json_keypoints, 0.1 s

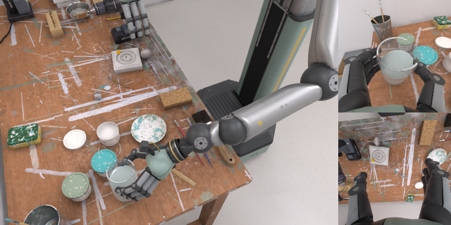R 570 1 262, 0 0 -100, 0 100 0, 126, tips 0 -75 145, 23 74 147, 0 74 147, -23 74 147. L 761 433 101, 89 -8 -45, -18 -97 -18, 71, tips 0 49 145, 23 -38 147, 0 -40 146, -23 -39 147. Camera 761 731 788, -23 -53 -81, -91 41 0
{"right": {"points": [570.2, 1.3, 381.9, 569.8, -72.1, 262.1, 569.9, 74.0, 261.7], "thumb": [0.0, -75.3, 145.1], "index": [23.0, 73.6, 146.7], "middle": [0.0, 73.6, 146.7], "ring": [-23.0, 73.6, 146.7]}, "left": {"points": [654.1, 442.7, 154.6, 752.6, 388.5, 92.7, 769.3, 476.6, 109.3], "thumb": [0.0, 49.3, 144.8], "index": [23.0, -37.9, 146.7], "middle": [0.0, -39.6, 146.4], "ring": [-23.0, -39.2, 146.6]}}

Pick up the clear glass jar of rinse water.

{"right": {"points": [569.9, 1.2, 382.1, 569.7, -72.1, 262.3, 569.8, 74.0, 262.0]}, "left": {"points": [633.0, 427.1, 160.2, 728.4, 377.9, 94.4, 749.2, 447.8, 116.4], "thumb": [0.0, 15.5, 139.0], "index": [23.0, -19.4, 143.7], "middle": [0.0, -19.9, 143.4], "ring": [-23.0, -19.5, 143.6]}}
